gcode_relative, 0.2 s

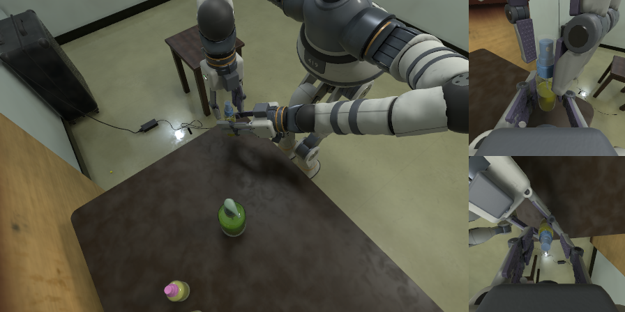R 450 32 154, 0 1 -100, 99 -11 0, 50. L 452 28 95, 53 -76 -37, -82 -57 0, 30. Camera 668 406 632, -26 -44 -86, -81 59 -5

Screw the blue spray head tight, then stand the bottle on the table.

T1 G91 G1 X-0.9 Y-0.3 Z14.8 A0.2 B0.1 C0.2 S50.1
T2 G91 G1 X0.0 Y0.0 Z0.0 A0.0 B0.0 C0.0 S20.1
